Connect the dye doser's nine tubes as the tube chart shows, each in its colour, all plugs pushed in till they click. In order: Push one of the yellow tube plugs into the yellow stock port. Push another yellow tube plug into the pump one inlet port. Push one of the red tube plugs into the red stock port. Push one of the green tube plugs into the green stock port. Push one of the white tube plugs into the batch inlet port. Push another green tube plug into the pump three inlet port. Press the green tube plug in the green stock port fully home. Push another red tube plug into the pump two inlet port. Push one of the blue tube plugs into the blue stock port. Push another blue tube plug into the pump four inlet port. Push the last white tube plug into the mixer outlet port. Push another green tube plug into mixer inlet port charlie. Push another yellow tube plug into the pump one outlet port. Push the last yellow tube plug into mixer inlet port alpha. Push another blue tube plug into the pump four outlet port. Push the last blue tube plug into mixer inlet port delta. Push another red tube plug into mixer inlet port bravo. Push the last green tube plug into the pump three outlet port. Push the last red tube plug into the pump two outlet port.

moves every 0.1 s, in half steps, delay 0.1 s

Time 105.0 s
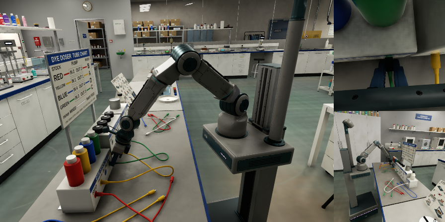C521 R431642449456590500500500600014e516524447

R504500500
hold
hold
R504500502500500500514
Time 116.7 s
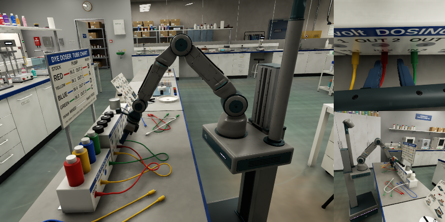C521 R435635491453588496490499599028e515512493

R540496593507444477500e526512624
R538498595507440477500e526520610
R535500599508440481500e523526599
R535502603508438485500e520530589
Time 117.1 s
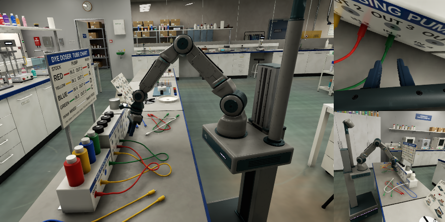C521 R443634509471595485453500588028e521514517

R530502606509436489500e521532585
R526502608507436493500e523538583
R524502609502436496500e525544583
R522504609498436500500
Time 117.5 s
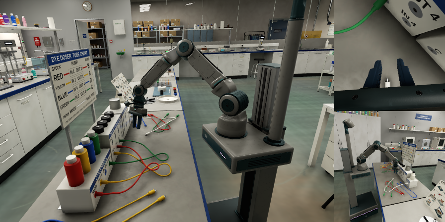C521 R449634531486597480419500559028e525520534

R520506609494438503500
R518508607490438503500
R516512606484438502500
R515518602482438502500
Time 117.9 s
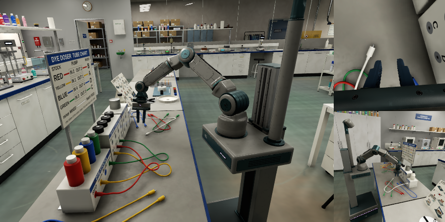C521 R453635553495595470402501518028e530532551

R515526602478440500500
R514526588480446498500
R511528562486462498500
R506522533492478499500
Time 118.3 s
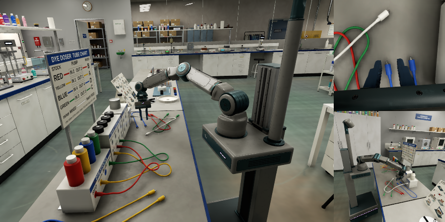C521 R456640572509590458402500479028e527555561

R503512512
hold
hold
hold
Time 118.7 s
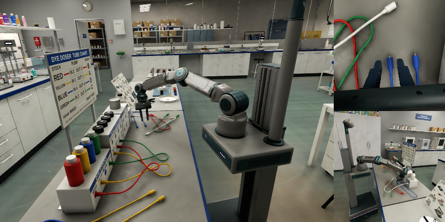C521 R457642575512589456404500473028e524563561

hold
R500514498
R500532496498500500500
R498550496496500498500
R498556498496500498500
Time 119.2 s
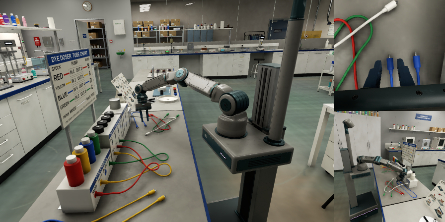C521 R457645575512589456404500473028e523564561

R500538500
R500516500
R500502500
R500502498500500500472
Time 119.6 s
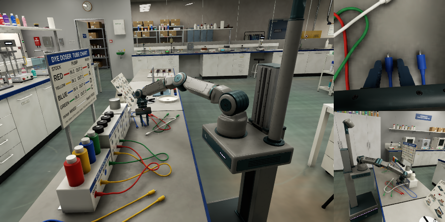C521 R457652575513588454404500473029e521570561

hold
hold
hold
hold
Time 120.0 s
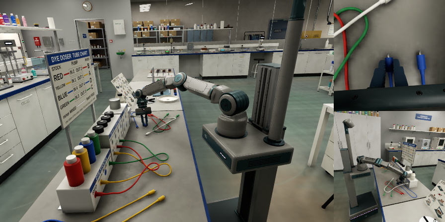C521 R457652574513588454404500473014e521570561

hold
R503488494500502500500
R508472487500508500500
R516446464500522500500
R529430439500536500500
R540424418502548500500
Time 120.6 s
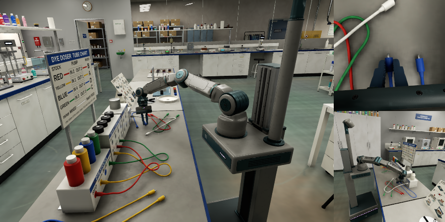C521 R458647571510588454402500479014e526562562

R545426408504556500500
R545432404510558499500
R547436405519556496500
R548442401525556493500
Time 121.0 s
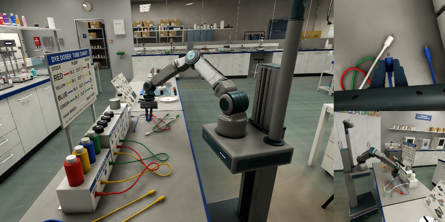C521 R466633554493590457401500516014e542533559

R548448401527556489500
R550454399526556487500
R552462397524556485500
R550470393524556481500
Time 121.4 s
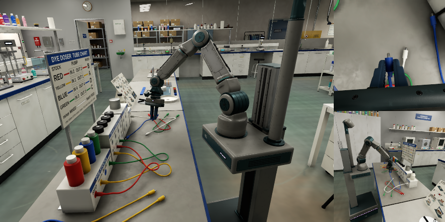C521 R476622534486597478415500553014e548506535

R543478388523558476500
R529482383519558476500
R518484379515558476500e483488420
R508484376508560483500e487494440
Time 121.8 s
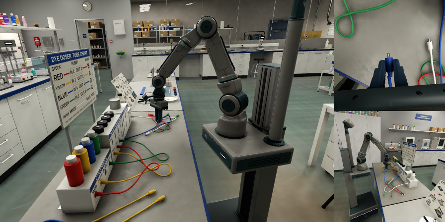C521 R484617511496600497443500582014e547495507

R502484373502560496500
R497484371496552514500
R493486368493544527500
R484492371492528533500
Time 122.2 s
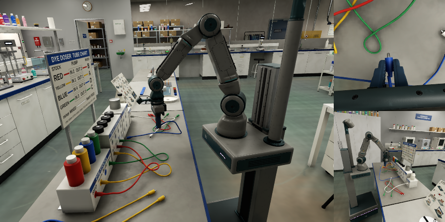C521 R485614485500600501479499598014e547493495

R476498374492514535500
R467508386494506534500
R459514399496506532500
R452524412497504530500e464516442
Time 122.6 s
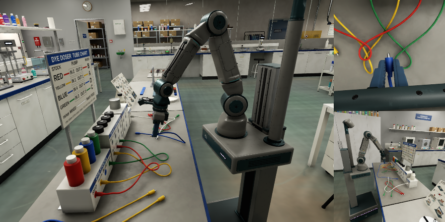C521 R480613460476597499493500600014e550492485

R442532425497504526500e455524436
R437540436497504524500e453530420
R425550447498504518500e444544411
R413562454499504510500e431558414
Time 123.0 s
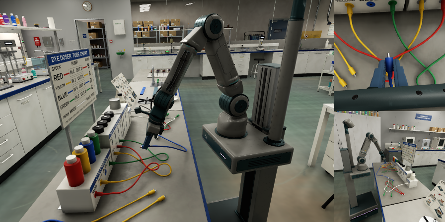C521 R469620445459591498496500600014e541496471

R400570462500504504500e415572434
R397572466500504502500e409578453
R404564473500504502500e416574474
R416554478e429568488
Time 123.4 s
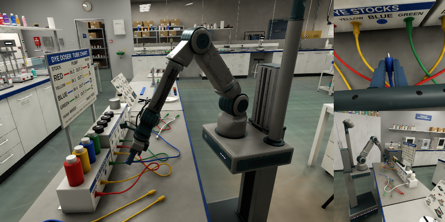C521 R451633435455589499498500600014e525509458

R437536487e448550498
R460520495e467530504
R480506502
R494502503500502500500
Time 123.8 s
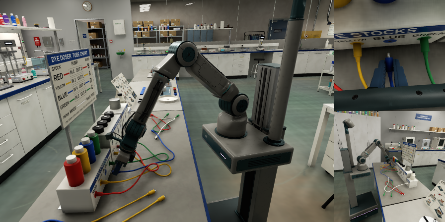C521 R438641432455589499499500600014e514520457

hold
hold
hold
hold
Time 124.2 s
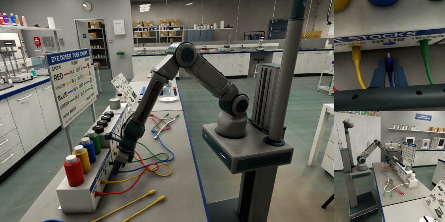C521 R437642432455589500500500600014e513520457

hold
hold
hold
hold
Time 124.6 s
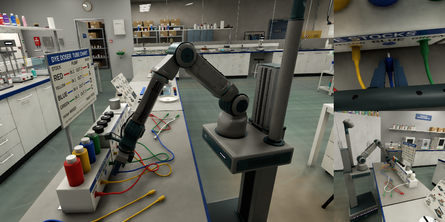C521 R437642432455589500500500600014e513520458

R490500503500500504500
R479498504501500506500
R475500503
R478500501
